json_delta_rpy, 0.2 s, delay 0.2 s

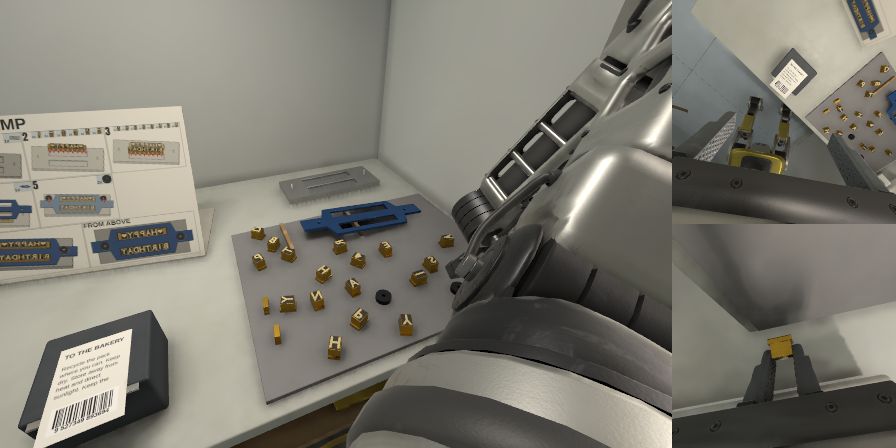R 40 -588 918, -40 -65 -64, 85 -52 0, 21. L 402 -42 1276, 0 0 -100, 0 -100 0, 110. Base. Head -55 35. Camera 91 -72 1276, 47 -67 -58, -82 -58 0

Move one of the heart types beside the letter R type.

{"right": {"position": {"x": 44.1, "y": 0.2, "z": 15.0}, "rotation": {"roll": 0.0, "pitch": -0.1, "yaw": 1.9}, "grip": 0.12}}
